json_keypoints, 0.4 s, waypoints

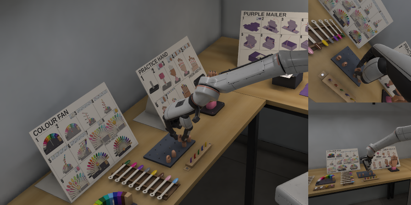R 519 398 76, 10 -14 -98, 80 59 0, 2, tips 21 48 176, 23 81 178, 9 62 95, -14 58 84, -30 58 76. Base. Camera -857 1221 1200, 76 -40 -51, -49 -87 -6
{"arm": {"points": [506.3, 415.3, 194.3, 509.8, 391.7, 76.2, 527.8, 404.9, 76.2], "thumb": [21.4, 47.8, 176.0], "index": [22.7, 80.8, 177.8], "middle": [9.1, 61.9, 94.9], "ring": [-13.5, 58.0, 84.2], "little": [-30.1, 57.7, 76.4]}, "base": [0.0, 0.0, 0.000]}

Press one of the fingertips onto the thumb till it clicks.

{"arm": {"points": [553.8, 351.3, 251.1, 557.6, 328.1, 133.0, 573.9, 340.1, 132.9], "thumb": [23.1, 61.6, 172.3], "index": [25.4, 67.6, 173.2], "middle": [9.1, 62.0, 90.2], "ring": [-14.4, 59.6, 80.3], "little": [-30.2, 58.9, 72.8]}}
